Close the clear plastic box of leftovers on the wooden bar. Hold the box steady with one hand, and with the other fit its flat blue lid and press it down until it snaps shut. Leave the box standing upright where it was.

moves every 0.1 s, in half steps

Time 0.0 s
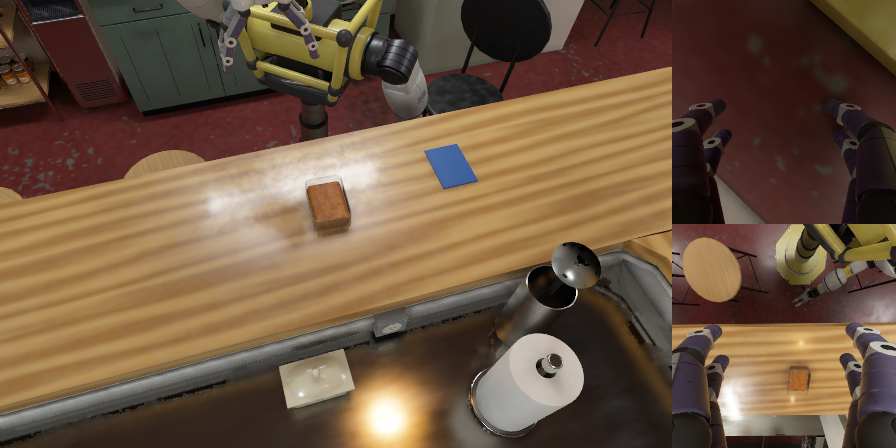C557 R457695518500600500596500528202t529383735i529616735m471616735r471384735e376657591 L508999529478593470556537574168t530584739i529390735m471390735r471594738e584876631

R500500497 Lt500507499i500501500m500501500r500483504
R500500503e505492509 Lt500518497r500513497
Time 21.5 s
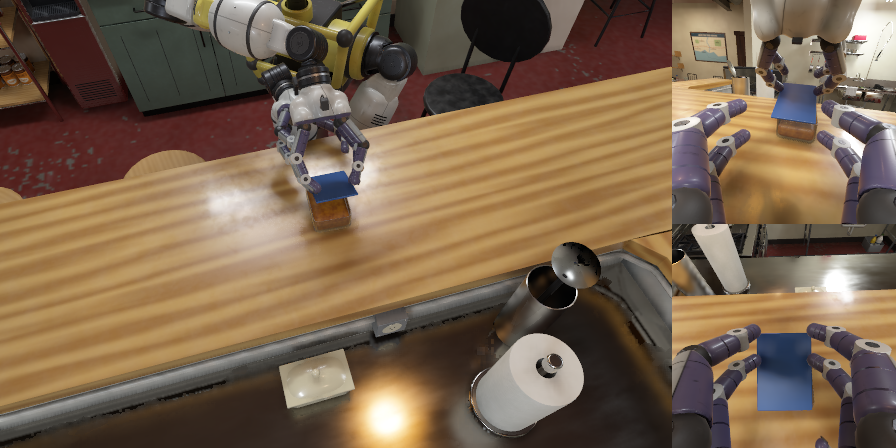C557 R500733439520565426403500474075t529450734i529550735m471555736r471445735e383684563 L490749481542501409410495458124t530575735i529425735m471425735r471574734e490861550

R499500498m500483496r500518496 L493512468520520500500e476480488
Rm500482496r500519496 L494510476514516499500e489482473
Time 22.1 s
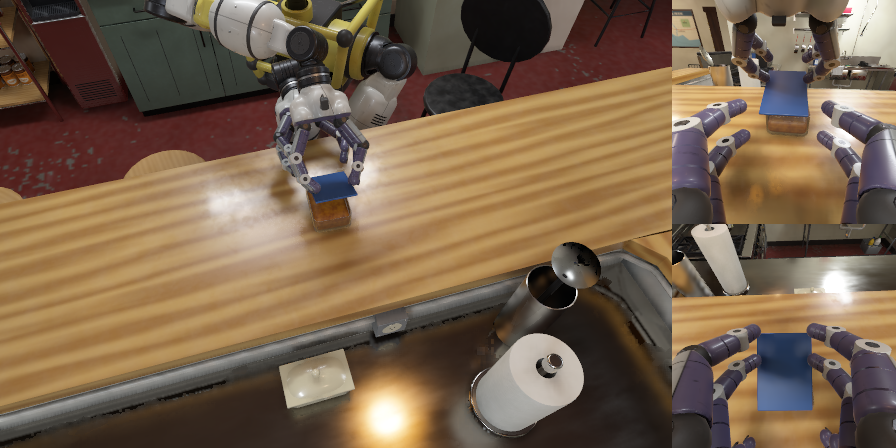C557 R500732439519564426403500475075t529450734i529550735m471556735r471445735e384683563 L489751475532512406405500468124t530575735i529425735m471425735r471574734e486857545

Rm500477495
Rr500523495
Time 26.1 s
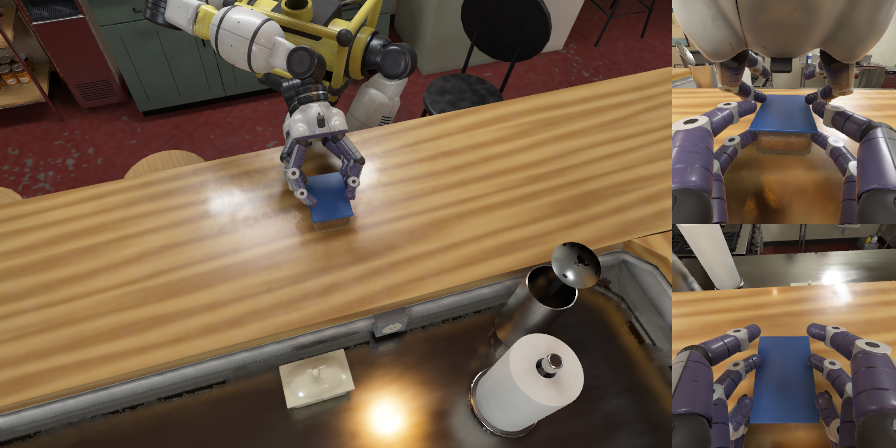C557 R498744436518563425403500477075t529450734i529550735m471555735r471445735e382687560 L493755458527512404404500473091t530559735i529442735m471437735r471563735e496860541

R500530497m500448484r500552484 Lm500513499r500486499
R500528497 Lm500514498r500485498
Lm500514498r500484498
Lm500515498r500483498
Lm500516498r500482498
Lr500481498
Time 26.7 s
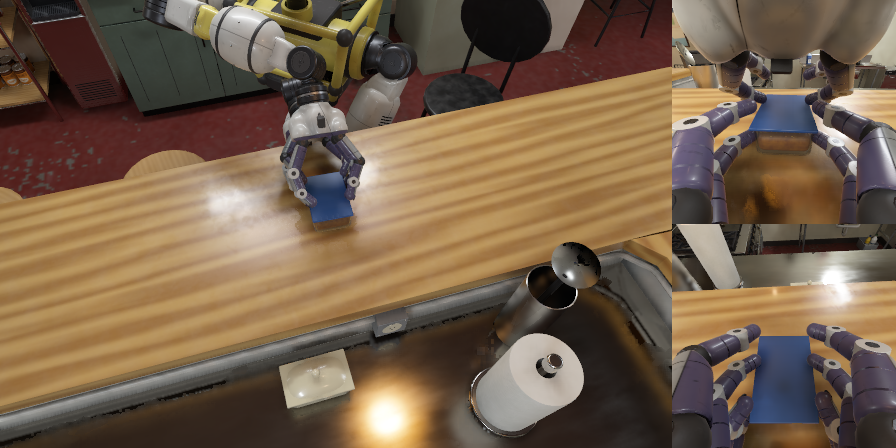C557 R498744436518563425403500477075t529450734i529550735m471555735r471445735e382687560 L493755458527512404404500473091t530559735i529442735m471438735r471563735e496860541

R500524497t500488501i500512500m500459488r500541488 Lt500512500i500487500m500504499r500493499
R500518497t500476501i500524500m500472493r500528493 Lt500524500i500475500m500489500r500508500
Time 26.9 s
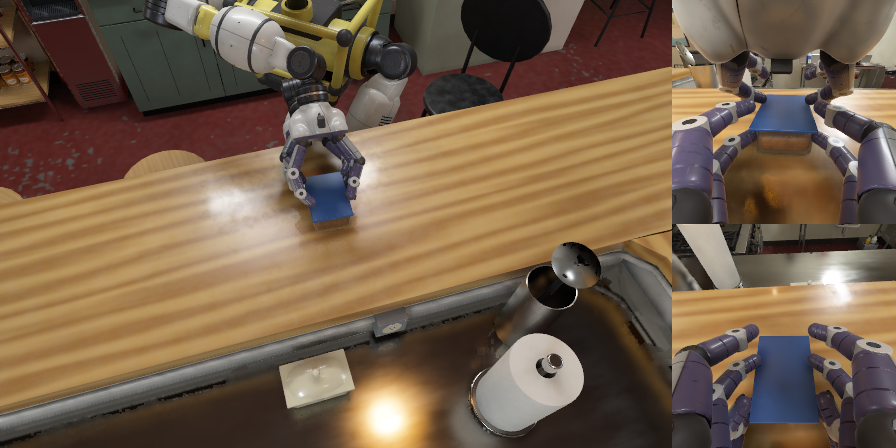C557 R498744436518563425403500477088t529443735i529556735m471555735r471445735e382687560 L492755458526512404404500473104t530566735i529436735m471437735r471563735e496860541

R500512497t500477500i500523500m500477494r500523494 Lt500524500i500475500m500482500r500515500
R500508497m500482495r500519495 Lm500479500r500518500
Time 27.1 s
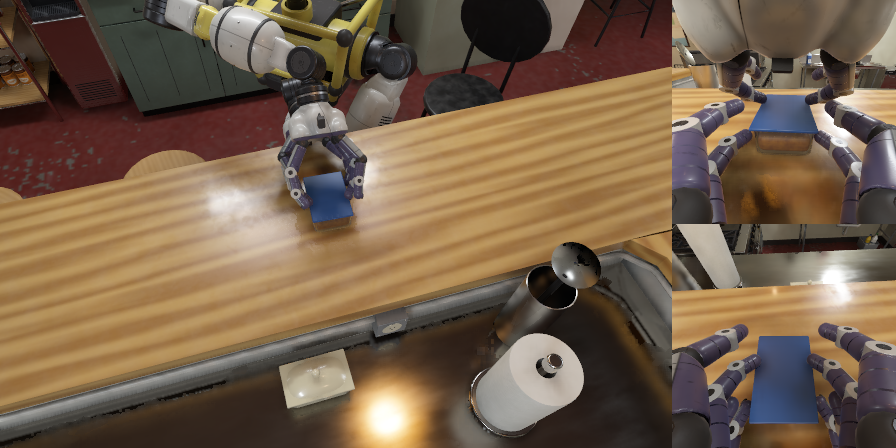C557 R498744436518564425403500477121t529426735i529573735m471555734r471444735e382687560 L493755458527512404404500473139t530583735i529418735m471425735r471573735e495860540

R502506499m500486496r500515496 Lr500515500
R502502499t500499500m500489497r500512497
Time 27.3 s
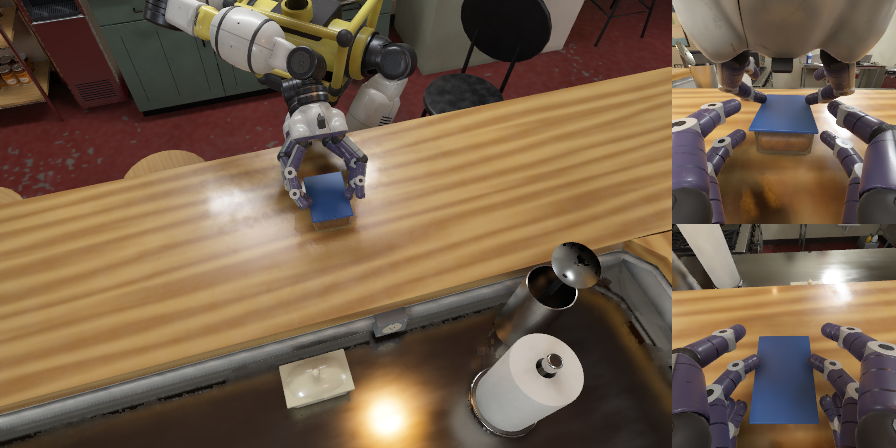C557 R498744436518564425403500477125t529424734i529575735m471555734r471445734e382687560 L493755458527512404404500473144t530585735i529415735m471416735r471582735e495860540

R500500500m500493498r500508498 Lr500505500
R500498500m500497499r500504498
R500492500m500501500r500500499 L498500504
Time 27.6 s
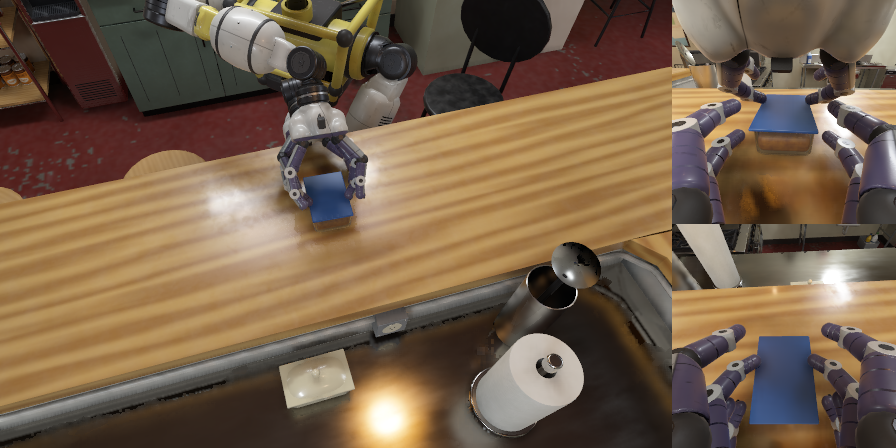C557 R498744436518564425403500477126t529424735i529575735m471556733r471444734e382687560 L493755458527512404404500473144t530585735i529415735m471415735r471585735e495860540

R500486500m500505500r500496500 L497498512
R498474501m500508501r500492501 L492494526500498500500
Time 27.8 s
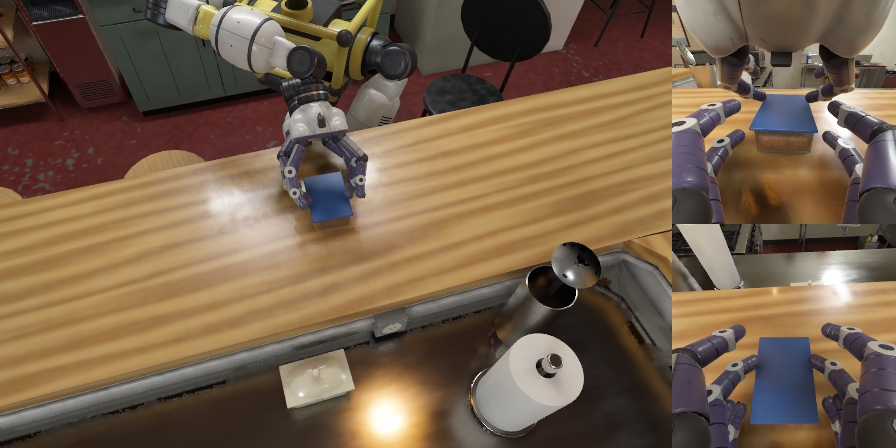C557 R498743436518564425403500477126t529424735i529575735m471557733r471444733e383687560 L492755459527512404404500473144t530585735i529415735m471415735r471585735e495860541

R498458501m500515501r500485501 L488492540e479492506
R492438503m500515501r500485501 L484490548500494500500e472488506
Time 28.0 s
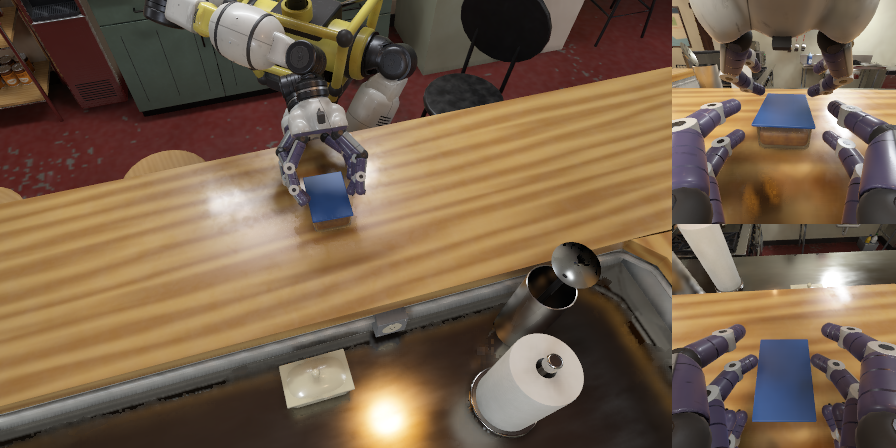C557 R498739436518564425403500477126t529424735i529575735m471564734r471436734e383686561 L491754464527512404404500473144t530585735i529415735m471415735r471585735e493859542

R485422507m500512500r500488501 L480486553501492502500e463484511
R477412510 L471482558501492502500e463474498
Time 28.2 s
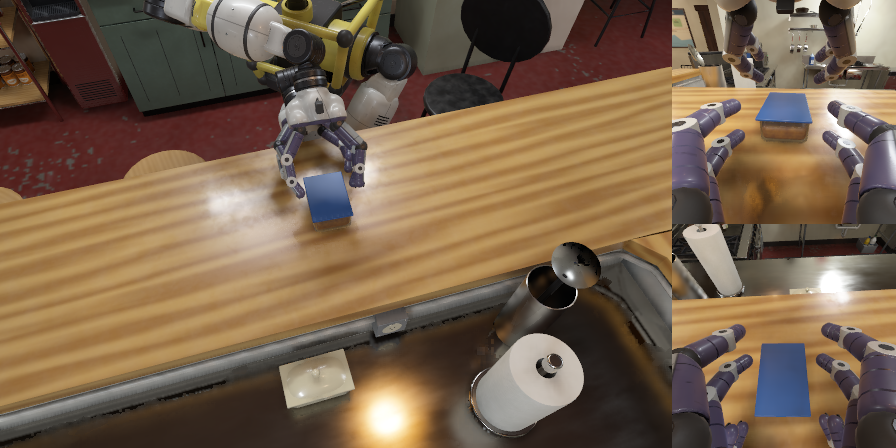C557 R496730436518564425403500477126t529424735i529575735m471573735r471427735e382683563 L489753469530512405405500470144t530585735i529415735m471415735r471585735e489858543

R468410514r500497500 L467480558501492502500e467468480
R467422516 L469484549e474462460
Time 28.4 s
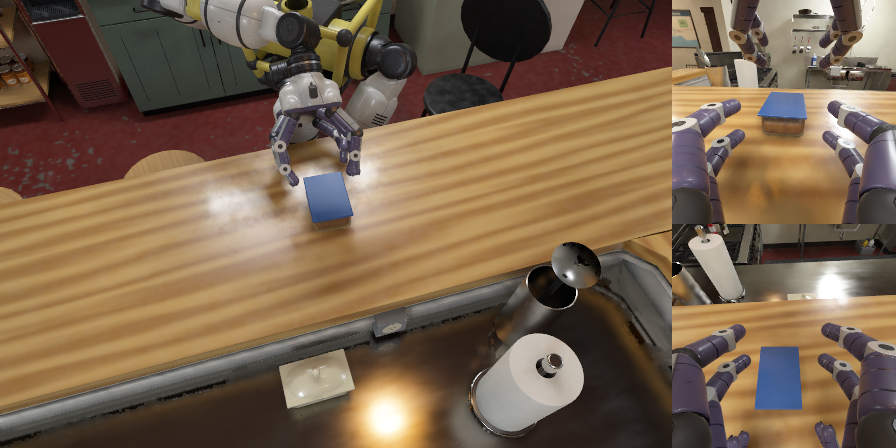C557 R493720438518564425403500477126t529424735i529575735m471575734r471425735e380680566 L486751476532511406405500468144t530585735i529415735m471415735r471585735e487855541

R465438514 L473484536503494500500e477460457
R473456511 L480486526e476470478
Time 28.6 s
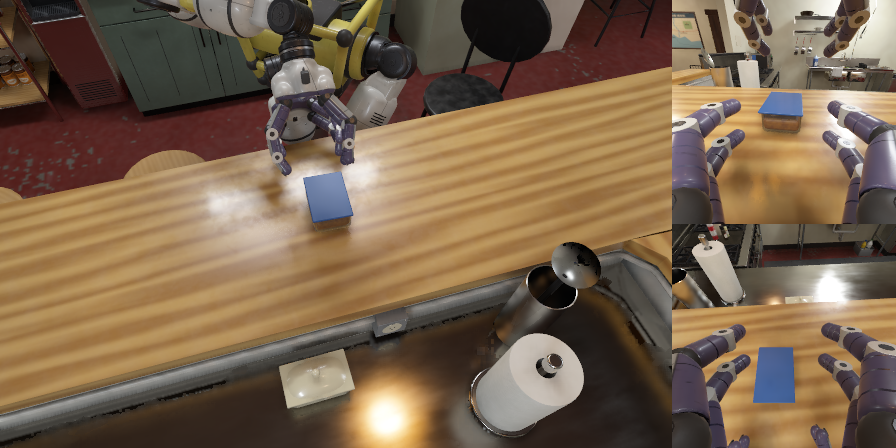C557 R489713440518564425403500477126t529424735i529575735m471576734r471424735e378678568 L483749481533511406406500466144t530585735i529415735m471415735r471585735e485851536

R482474506500502500500 L485492517e476480498
R488486504 L493496510503498500500
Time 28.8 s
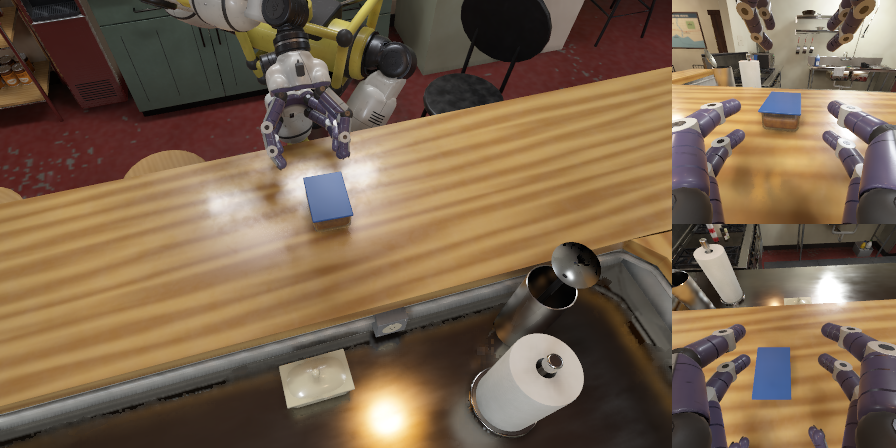C557 R487710441518564425403500477126t529424735i529575735m471576734r471424735e376677569 L481748483534512407406500466144t530585735i529415735m471415735r471585735e483849536

hold
hold
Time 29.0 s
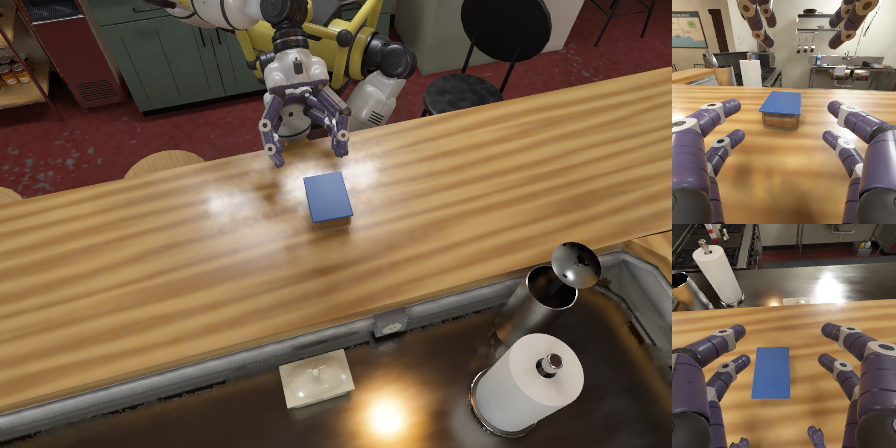C557 R486709441517564425403500478126t529424735i529575735m471576734r471424735e376676569 L481748483535512407406500465144t530585735i529415735m471415735r471585735e482849536

L500500500
hold
